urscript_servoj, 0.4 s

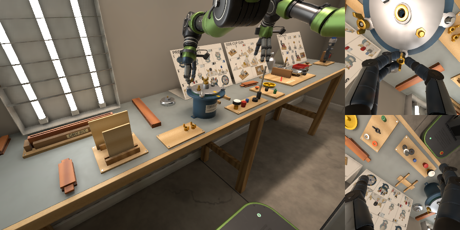R joints 11 -6 114 -20 -72 -149, 463 -335 242, 0 0 -100, -74 67 0, 126, tips 0 -80 142, 12 79 144, -12 79 144. L joints -23 25 63 -20 -114 -36, 558 52 174, 10 -9 -99, -57 81 -13, 7, tips 0 12 145, 12 -12 146, -12 -12 146. Torso joints 835. Base. Camera -44 535 428, 73 -46 -50, -55 -83 -4
servoj([0.2005, -0.1108, 1.9846, -0.3487, -1.2644, -2.6086]) # right
rq_move(0) # right
set_thumb([0.000, -0.080, 0.142]) # right
set_index([0.012, 0.079, 0.144]) # right
set_middle([-0.012, 0.079, 0.144]) # right
servoj([-0.3947, 0.4359, 1.1062, -0.3444, -1.9955, -0.6252]) # left
rq_move(241) # left
set_thumb([0.000, 0.012, 0.145]) # left
set_index([0.012, -0.012, 0.146]) # left
set_middle([-0.012, -0.012, 0.146]) # left
set_torso([0.835])
set_base([0.000, 0.000, 0.0000])

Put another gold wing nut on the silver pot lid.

servoj([-0.3924, 0.5072, 0.9392, -0.3289, -1.9777, -0.5944]) # left
rq_move(255) # left
set_thumb([0.000, 0.001, 0.140]) # left
set_index([0.012, -0.001, 0.143]) # left
set_middle([-0.012, -0.003, 0.142]) # left
set_base([0.000, 0.000, -0.0001])
